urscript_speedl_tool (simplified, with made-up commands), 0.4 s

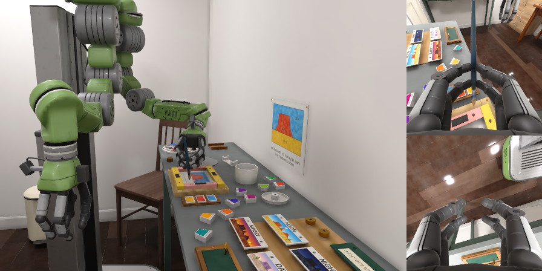R -276 316 584, 0 100 0, 16 0 99, 30, tips 18 -23 147, 18 22 146, -18 23 147, -18 -23 147. L -47 284 955, -13 50 -86, -99 0 15, 3, tips 19 8 146, 18 -11 146, -18 -11 146, -18 9 146. Base. Camera 413, 0 20 98, 100 -1 0

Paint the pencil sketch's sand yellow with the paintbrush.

right: speedl(in_tool([0.000, -0.001, 0.001, 0.00, 0.00, 0.00]), a=5)
right: rq_move(196)
right: set_thumb([0.000, 0.000, 0.000])
right: set_index([0.000, 0.000, 0.000])
right: set_middle([0.000, 0.000, 0.000])
right: set_ring([0.000, 0.000, 0.000])
left: speedl(in_tool([-0.114, 0.048, -0.196, 0.00, 0.00, 0.00]), a=5)
left: rq_move(255)
left: set_thumb([0.000, 0.000, 0.000])
left: set_index([0.000, 0.000, 0.000])
left: set_middle([0.000, 0.000, 0.000])
left: set_ring([0.000, 0.000, 0.000])
set_base([0.000, 0.000, 0.000])
